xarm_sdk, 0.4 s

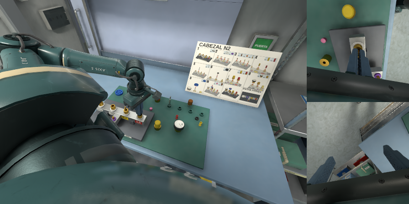R 358 -214 330, 0 0 -100, 0 100 0, 110. L 293 377 117, -1 1 -100, -99 -14 1, 4. Base. Head 47 46. Camera 84 59 563, 47 51 -72, 73 -68 0
right.set_servo_cartesian([357.6, -213.7, 330.2, 180.0, 0.0, -180.0])
right.set_gripper_position(850)
left.set_servo_cartesian([293.3, 376.6, 116.9, 179.7, 0.3, -82.1])
left.set_gripper_position(27)
base.move(0.0, 0.0, 0.0)
head.move(47.2, 45.8)

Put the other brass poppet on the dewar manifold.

left.set_servo_cartesian([293.4, 376.5, 112.2, 179.8, 0.3, -82.1])
left.set_gripper_position(0)
base.move(0.1, 0.0, 0.0)
